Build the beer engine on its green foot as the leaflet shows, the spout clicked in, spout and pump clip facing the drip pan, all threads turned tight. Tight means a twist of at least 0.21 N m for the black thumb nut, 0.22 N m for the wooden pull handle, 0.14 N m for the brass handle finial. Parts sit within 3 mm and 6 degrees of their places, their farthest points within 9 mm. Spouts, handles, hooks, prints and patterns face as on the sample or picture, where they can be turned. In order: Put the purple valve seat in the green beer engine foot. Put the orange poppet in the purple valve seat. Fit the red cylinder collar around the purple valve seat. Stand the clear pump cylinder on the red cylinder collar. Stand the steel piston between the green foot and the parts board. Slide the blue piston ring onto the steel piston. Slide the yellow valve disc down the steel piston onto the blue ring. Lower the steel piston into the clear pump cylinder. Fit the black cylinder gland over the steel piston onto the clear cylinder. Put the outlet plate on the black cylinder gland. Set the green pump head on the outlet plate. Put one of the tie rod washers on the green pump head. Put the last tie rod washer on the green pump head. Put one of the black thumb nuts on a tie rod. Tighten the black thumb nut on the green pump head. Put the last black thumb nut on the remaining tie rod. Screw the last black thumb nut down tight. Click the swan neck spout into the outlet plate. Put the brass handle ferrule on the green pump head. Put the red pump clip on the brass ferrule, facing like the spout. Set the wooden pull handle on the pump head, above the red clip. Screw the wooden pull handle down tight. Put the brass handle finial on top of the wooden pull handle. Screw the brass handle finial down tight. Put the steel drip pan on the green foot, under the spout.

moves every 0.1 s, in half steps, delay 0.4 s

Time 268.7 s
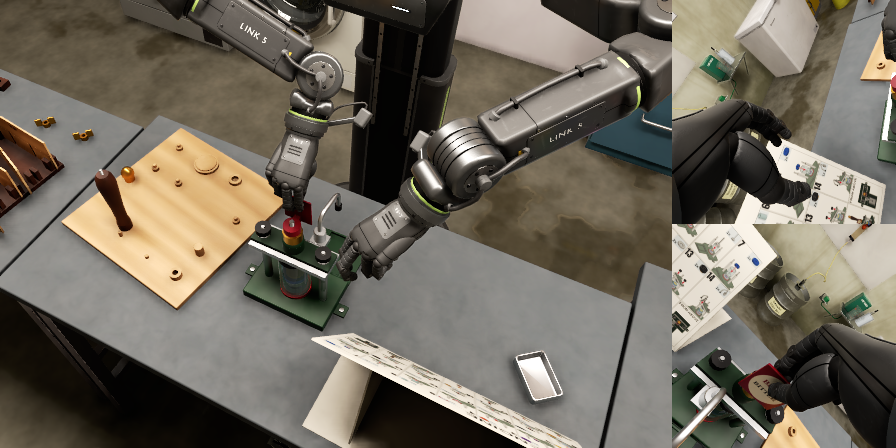C554 R489684395494600497466495406000t513532604i520544605m506543605r492536547l482535542e438607447 L516665357500600500592500540050t512492604i520430606m505429605r492466556l482467550e603602397

Rt500494500i500507500m499509500r500499504l501498502
Rt500496500m499507500r500499503l500499503
Rt500499500r500499505l501498504
R499494504m499501500r500499504l500499505
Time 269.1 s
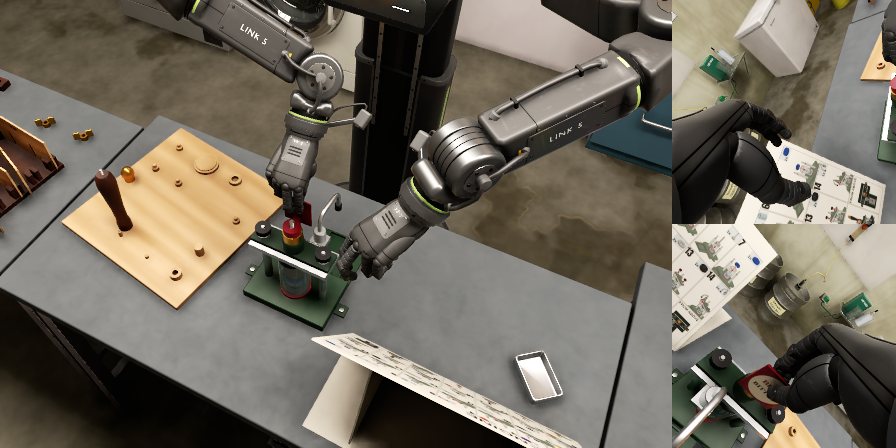C554 R489684395494600497466495406004t513529604i520546606m507545605r492536547l482535542e438607447 L516665357500600500592500540050t512492604i520430606m505429605r492466556l482467550e603602397

R497476503500498500500r500499504
R490454505500496500500t500498500i500503500m499503500r500500502e489464515
R467444512500488500500t500492500i500509500m500508500e468446536
R440448523501478498500t500487500i500514500m500513500r500500501e443444560
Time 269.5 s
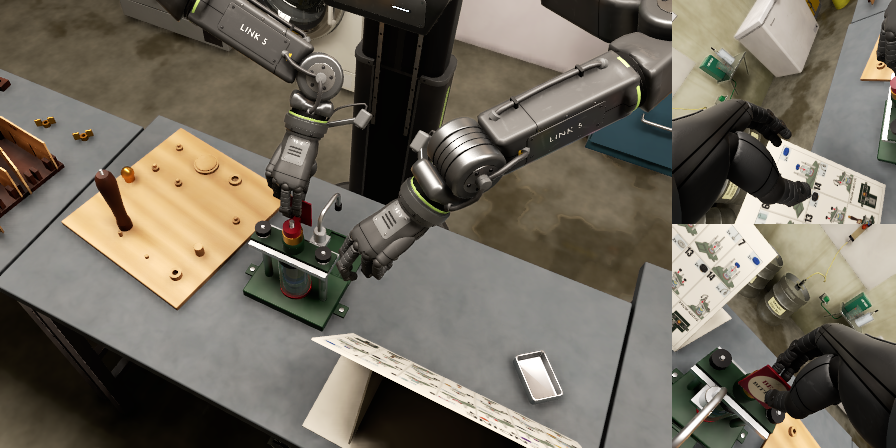C554 R489684395494600497466495406016t513525604i520553606m506554605r492534552l482533547e438607447 L516665357500600500592500540050t512492604i520430606m505429605r492466556l482467550e603602397

R407472533501468498500t500486500i500513500m500513500l501500501
R386498541503460499500
R374518546503456499500e396508616
R372528547503454497500e400524628
